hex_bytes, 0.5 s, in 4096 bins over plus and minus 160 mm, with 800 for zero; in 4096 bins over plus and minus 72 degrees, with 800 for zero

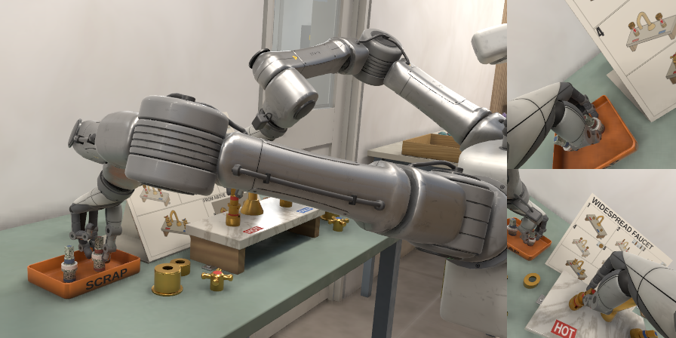R -25 279 1113, -4 100 3, -77 -5 63, 1, tips 16 38 134, 17 61 136, 7 49 68, -11 46 60. L -272 388 1010, 0 100 0, 81 1 -58, 23, tips 15 -30 134, 25 -68 136, 7 -68 135, -11 -43 71. Base. Camera 428, 1 21 98, 100 -5 0

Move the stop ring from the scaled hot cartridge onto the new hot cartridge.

800800800800800800FFF80080080080080080080080080080080080080080A7E8800800800F2880F7687CB7F88317E98008247E78007F67B9800800800
